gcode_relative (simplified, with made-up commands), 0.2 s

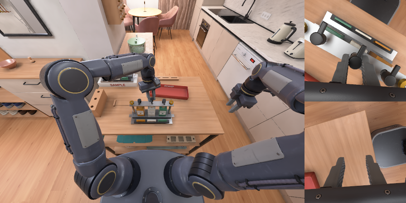R 351 -419 232, 0 0 -100, -98 18 0, 36. L 431 3 205, -24 -11 -97, -42 91 0, 21. Base. Head 0 53. Camera 47 -1 683, 61 0 -80, 0 -100 0

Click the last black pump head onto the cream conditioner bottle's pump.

T2 G91 G1 X-0.1 Y-0.3 Z-9.5 A0.0 B0.0 C0.0 S9.5
